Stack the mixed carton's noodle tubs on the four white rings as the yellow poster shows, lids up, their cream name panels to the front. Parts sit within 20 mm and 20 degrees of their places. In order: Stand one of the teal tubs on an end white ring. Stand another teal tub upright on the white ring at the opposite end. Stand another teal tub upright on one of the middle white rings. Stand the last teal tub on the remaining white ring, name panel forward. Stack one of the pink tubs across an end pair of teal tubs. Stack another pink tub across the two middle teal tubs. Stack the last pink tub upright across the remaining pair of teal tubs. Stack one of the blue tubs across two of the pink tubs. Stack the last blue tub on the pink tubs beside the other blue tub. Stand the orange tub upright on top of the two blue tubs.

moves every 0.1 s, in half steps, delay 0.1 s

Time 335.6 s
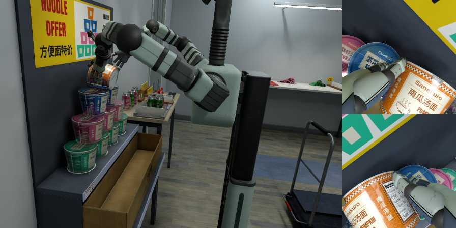C517 R434528568460549423460567563036t557574572i528619584m504627588r481619584e521501614 L426531546506515599543410511036t558427572i528382584m505375591r481380584e475499443

R475484501502502465500e444442403 L482500497510504467500
R476486495502502467500e443452393 L484500497509504469500
R480490492501502471500i500503497r500499502e444466389 L487502500508504473500i500500499m500495494
R486492485501502484500i499500500m500496504r500496504e459482416 L493498508505502483500i500502502m500498498r500503503
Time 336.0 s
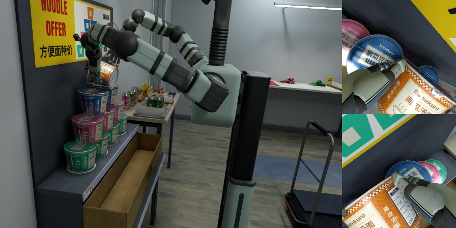C517 R429526568472557423478574563036t557574572i528619584m504627588r481619584e510488595 L422530546512508599522403505036t558427572i528382584m505375590r481380584e472504449

R494498479500500494500i499497503m500493506r501492507e478496456 L502494515502500492500i499505505m500502502r501506506
R501504482i499494506m500490509r501491508e491500483 L509492519i499508507m500506506r501509508
R504504487i500494505m500487510r502488508e494500492 L509492517i499511509m500508506r502512509
R503502490i501506493m500498502r501494504e495500494 L505494510i501500500m500505503r502515509
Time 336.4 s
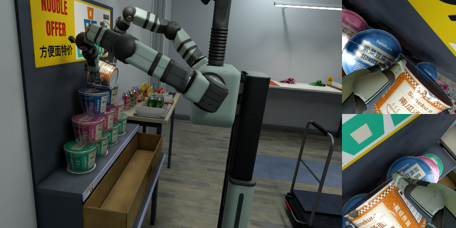C517 R426526564478560423487576563032t557574572i527615587m504621593r482613591e506486584 L420530549513503599511401502034t558427572i528385587m505376591r482386589e471505454

Ri501506493m501500500r500500499e495500494 L505494506i500501501m500498497r500498499
Ri500504495m500499501r500501500 Lt499499500i499502502m500498498r500497498
Rt498501500i500501499m500495504r500497502 Lt497498499i499504503m500499500r500498499
R502492492t496503499i500499500m500493506r500495504 L505490504t496497499r500503502
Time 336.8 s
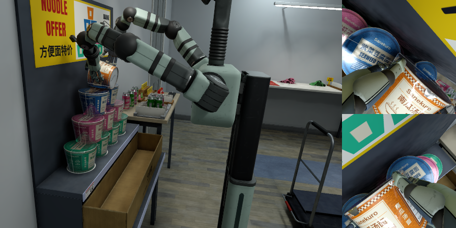C517 R426526564478561424487576564034t557574572i528618585m505623592r482611591e506485584 L420529550513505599511401503034t557427572i528385587m505376590r482387591e472505455

R502484494t496503499 L505480504t495496499m500506505
R502478492t496503499e498490479 L507474504t496497499
R503476490t497502499m501493505r501496503e500490479 L508472502t497498499i499505504m500505504
R505484491i501502498r501496503 L508480502t498499499
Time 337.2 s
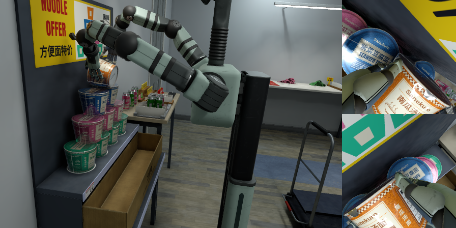C517 R426524564477561424488576564030t554576572i528616586m504622593r482610593e506483581 L420527550513505599511401503030t553423571i528386587m505377592r482388591e472503456

Rt498501499 L507488504i499504504m500503503
R500500492i500502498 Lt499499500
R500500492i500500499
Rt499500500
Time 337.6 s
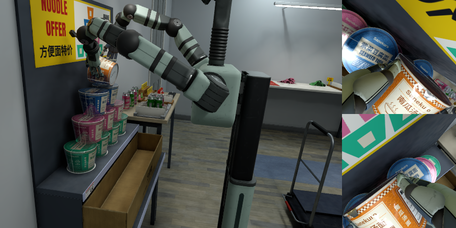C517 R426521564477561424488576564028t551578571i528618585m504621593r482610593e507482579 L420525549513505599511401504028t551422570i528386588m505377592r482388591e473502457

hold
hold
hold
hold
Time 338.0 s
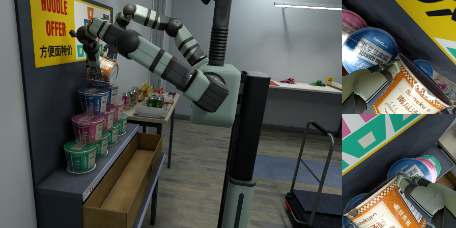C517 R426521564477561424488576564028t550578571i528617584m504621593r482610593e507482579 L420525550513505599511401504027t550421571i528386588m505377592r482388591e473502457

hold
R504502493496496505500 L509492505503500505500
R510500495496494513500 L513488504502498513500
R518494497492492525500 L522484505501494523500
R521492498492490533500i499495505m500493505 L529482507499492531500r501504503
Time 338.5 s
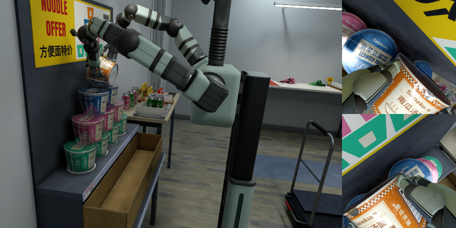C517 R426522564476560423484575564028t550578571i528617584m504621593r482609593e509482584 L420524549512506599516401504027t550421571i528386588m505377592r482388591e473501455

R523490499491488537500 L531480507497492537500m501504503
R522492496491488537500m501493505 L527482506499490537500
R520496496493488538500m501494505 L525486508499490537500
R518502495493488538500 L525490508499492537500i499504503
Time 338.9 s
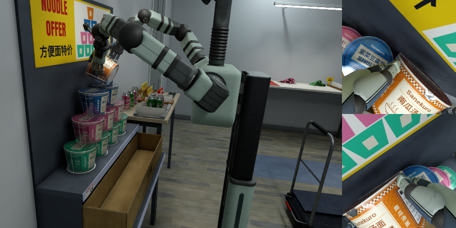C517 R431520565469550420461571559026t550578571i528615587m504620594r483608594e520488603 L425521550502511599538408510026t550421571i528386588m505378592r483389592e476497448

R518506497491486537500i500498502m500494505 L525494508499492537500m500503503
R518510497491486537500 L525500508499490537500
R518512497493486538500 L524504510497492537500
R516514496493486538500i500497503r501497502 L524504510497492537500
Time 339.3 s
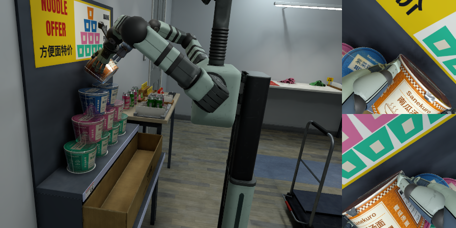C517 R433522566463538415440559553026t550578571i528615587m504620594r483608594e530499617 L429521551491514599560422517026t550421571i527387589m505378593r482389592e479493445

R513516498493486538500 L522508509499492537500m501502502
R513518498493486538500 L522510509499492537500
R511522497493486538500 L520514510499492537500
R511526499493486538500m500494505r500497502 L520518510499492537500
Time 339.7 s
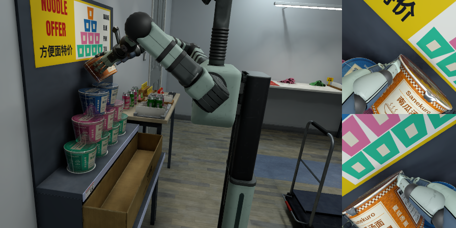C517 R436525567462527412424545547026t550578571i528614588m504620595r483607595e537512625 L432523552481514597575438524026t550421571i527387589m505378593r482389592e481489448

R511528499493486538500i499497502 L520520510497492537500
R509528499493486536500 L517522512497492537500e495506544
R507530498493486536500 L515522511497492537500i499505504r501505503
R503530497493486538500i500497503m501494504 L514526510497492537500
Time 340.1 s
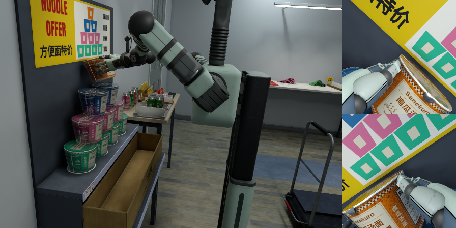C517 R437531569464512408410521538026t550578571i527614588m504619595r483606596e542524630 L435528553469511594587464533026t550421571i527387589m505378593r482389592e482488456

R501530496493486538500i500496504r501498501 L512526510497494537500
R503528497493486536500 L512526510498494535500
R504522495496488528500 L510520509499496529500
R502514492498490520500m500494504 L508512507500498521500r501504503
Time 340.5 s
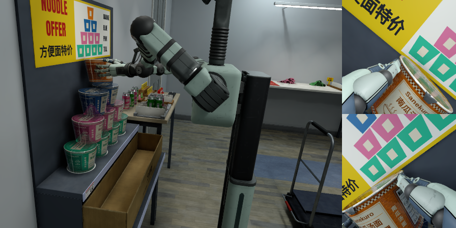C517 R437537570469500405405499531025t550578571i528614588m505619596r483605596e541530630 L436534555460505591591488541025t550421571i527388590m505379594r482390592e482491468

R504504489 L507504504
R506498487499494504500 L508498502m500501501
hold
hold
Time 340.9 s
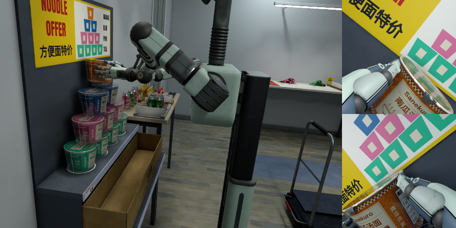C517 R436540571472496404405491528025t550578571i528613589m505619596r483605596e539531630 L436536555457502590590496543025t550421571i527388590m505379594r482390592e481495473

Ri500497502
Lm501501500
hold
Lm500501500r502505504
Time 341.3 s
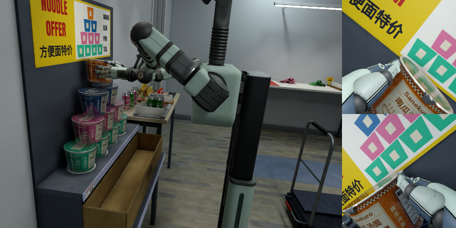C517 R437540571472496404405490528025t550578571i528613588m505619596r483605596e539531630 L436536555457502590590496543025t550421571i527388590m505379594r482390592e481495473

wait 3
Rm501494505
hold
hold
Rm500493505
hold
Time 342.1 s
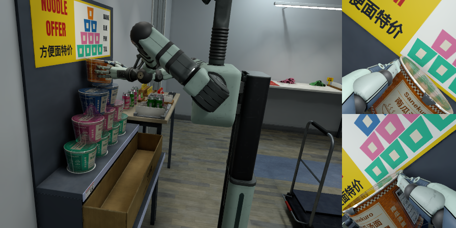C517 R436540571472496404405490528025t550578571i528613588m505619596r483605596e539531630 L436536555457502590590496543025t550421571i527388590m505379593r482389592e481495473

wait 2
Li500504503
hold
Lm499500501
hold
Lm500503503
Lm500504503
R506502487 L510504503
R509512486 L512514502m500502502
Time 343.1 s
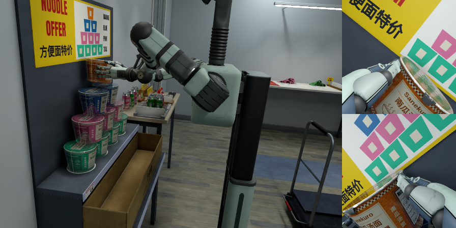C517 R436540571472496404405490528025t550578571i528613588m505619596r483605596e539531630 L436536555457502590590496543025t550421571i527388590m505379594r482389592e481495473

R510524486 L514526502
R510530486 L512532502m500502502
R509528486 L512530502
R506520487 L510522503
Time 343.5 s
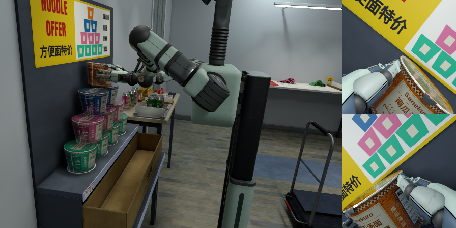C517 R438545571472496404405490529025t550578571i528613588m505619596r483605596e538532630 L437541555457502590590496543024t550421571i527389590m505379594r482390593e479498475

R505512491t501500500i499498502m500494504r500499500 L510512501t501501500i499503502m500502501r501504503
R506506495t503499501i500501499m499500500r499505496 L509504497t503502501i500499500m500499499r500498499
R503500503t505497502i500505496m498506495r498512491 L509500490t506504502i500495496m500495495r499492493
R501496511t506496502i500506494m498508492r498514489 L507498483t507505502i501494494m500494494r498490491
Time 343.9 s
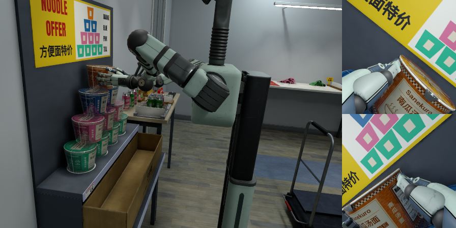C517 R438548570473496404404490528025t551578571i528612589m506619596r484606595e537533630 L438544554457502590590496543025t551422571i527388589m505379594r483391593e478501476

R502494515t505496501m499507493 L506498479i501495495m500495495
R502496513i500502498r499504496 L506496481r499496496
R501496509t502499500 L506496487i500499499
hold
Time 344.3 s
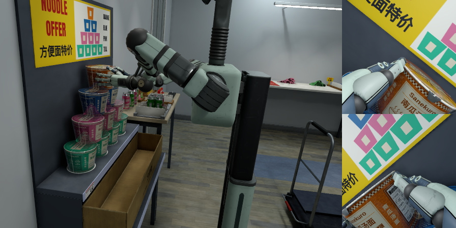C517 R438548574474496404404490526036t557574573i528618584m505627588r482619585e538533630 L438544551459502591591496541036t557426573i528381583m505373588r481381585e477500473

hold
hold
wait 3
R504498495
hold
